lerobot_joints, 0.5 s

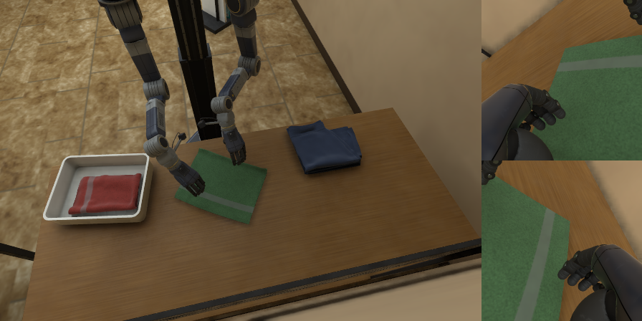R joints -12 24 14 67 23 -66 -53, 549 -99 110, 0 -1 -100, 69 72 0, 69, tips 15 5 124, 21 89 126, 4 89 125, -13 89 122, -27 91 109. L joints 40 6 -74 91 -23 -68 51, 449 82 109, 0 0 -100, -98 -21 0, 69, tips 15 -5 124, 21 -89 125, 4 -89 125, -12 -89 122, -27 -91 109. Torso joints 759. Base. Camera 1041 16 1079, -50 9 -86, 20 98 -1
{"right_j1.pos": -12.0, "right_j2.pos": 23.6, "right_j3.pos": 13.9, "right_j4.pos": 67.2, "right_j5.pos": 23.0, "right_j6.pos": -65.6, "right_j7.pos": -53.2, "right_grip.pos": 72, "right_thumb_x.pos": 14.8, "right_thumb_y.pos": 4.6, "right_thumb_z.pos": 124.1, "right_index_x.pos": 20.9, "right_index_y.pos": 88.5, "right_index_z.pos": 125.7, "right_middle_x.pos": 4.0, "right_middle_y.pos": 88.8, "right_middle_z.pos": 125.2, "right_ring_x.pos": -12.6, "right_ring_y.pos": 88.8, "right_ring_z.pos": 121.6, "right_little_x.pos": -27.3, "right_little_y.pos": 91.0, "right_little_z.pos": 108.6, "left_j1.pos": 40.3, "left_j2.pos": 5.6, "left_j3.pos": -73.8, "left_j4.pos": 91.4, "left_j5.pos": -22.7, "left_j6.pos": -67.7, "left_j7.pos": 50.7, "left_grip.pos": 72, "left_thumb_x.pos": 15.0, "left_thumb_y.pos": -4.6, "left_thumb_z.pos": 124.4, "left_index_x.pos": 20.9, "left_index_y.pos": -88.7, "left_index_z.pos": 125.3, "left_middle_x.pos": 4.0, "left_middle_y.pos": -89.0, "left_middle_z.pos": 125.0, "left_ring_x.pos": -12.4, "left_ring_y.pos": -89.3, "left_ring_z.pos": 121.7, "left_little_x.pos": -27.5, "left_little_y.pos": -90.6, "left_little_z.pos": 108.7, "t1.pos": 759.5, "forward.pos": 0.0, "left.pos": 0.0, "turn_left.pos": 0.0}

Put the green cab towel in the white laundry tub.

{"right_j1.pos": -11.6, "right_j2.pos": 23.7, "right_j3.pos": 14.1, "right_j4.pos": 66.7, "right_j5.pos": 23.4, "right_j6.pos": -65.6, "right_j7.pos": -53.9, "right_grip.pos": 73, "right_thumb_x.pos": 14.9, "right_thumb_y.pos": 4.6, "right_thumb_z.pos": 124.0, "right_index_x.pos": 20.9, "right_index_y.pos": 88.5, "right_index_z.pos": 125.7, "right_middle_x.pos": 3.8, "right_middle_y.pos": 88.2, "right_middle_z.pos": 125.1, "right_ring_x.pos": -12.9, "right_ring_y.pos": 88.2, "right_ring_z.pos": 122.0, "right_little_x.pos": -27.8, "right_little_y.pos": 90.9, "right_little_z.pos": 108.9, "left_j1.pos": 39.1, "left_j2.pos": 6.6, "left_j3.pos": -73.9, "left_j4.pos": 91.1, "left_j5.pos": -22.2, "left_j6.pos": -68.4, "left_j7.pos": 51.8, "left_grip.pos": 72, "left_thumb_x.pos": 14.9, "left_thumb_y.pos": -4.2, "left_thumb_z.pos": 124.4, "left_index_x.pos": 20.5, "left_index_y.pos": -88.4, "left_index_z.pos": 125.9, "left_middle_x.pos": 3.9, "left_middle_y.pos": -88.3, "left_middle_z.pos": 125.0, "left_ring_x.pos": -12.4, "left_ring_y.pos": -89.4, "left_ring_z.pos": 121.7, "left_little_x.pos": -27.4, "left_little_y.pos": -90.7, "left_little_z.pos": 108.9, "t1.pos": 759.5, "forward.pos": 4.7, "left.pos": -27.2, "turn_left.pos": 3.5}
